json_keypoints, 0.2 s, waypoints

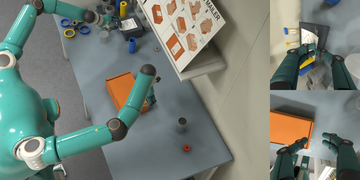R 590 -108 166, -1 -1 -100, 26 -97 1, 39, tips 0 -28 145, 12 28 147, -12 28 147. L 696 445 92, 75 3 -66, -66 -4 -75, 0, tips 0 8 145, 12 -6 145, -12 -6 145. Base. Camera 117 -855 1662, 26 46 -85, 90 -43 4
{"right": {"points": [591.1, -106.5, 286.1, 582.7, -79.4, 165.9, 598.1, -136.3, 166.4], "thumb": [0.0, -28.3, 145.1], "index": [11.5, 27.7, 146.5], "middle": [-11.5, 27.7, 146.7]}, "left": {"points": [605.4, 441.8, 171.4, 689.0, 445.0, 84.8, 702.2, 445.7, 99.8], "thumb": [0.0, 8.3, 144.7], "index": [11.5, -5.5, 145.0], "middle": [-11.5, -5.9, 144.8]}, "base": [0.0, 0.0, 0.000]}

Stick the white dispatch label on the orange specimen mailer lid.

{"right": {"points": [590.6, -106.6, 286.9, 582.3, -79.2, 166.7, 597.8, -136.6, 167.2], "thumb": [0.0, -28.6, 145.2], "index": [11.5, 28.1, 146.6], "middle": [-11.5, 28.0, 146.8]}, "left": {"points": [602.8, 442.4, 194.6, 686.1, 445.5, 107.7, 699.5, 446.3, 122.9], "thumb": [0.0, 5.3, 144.6], "index": [11.5, -6.7, 146.2], "middle": [-11.5, -6.1, 145.9]}, "base": [-0.1, 0.0, 0.000]}
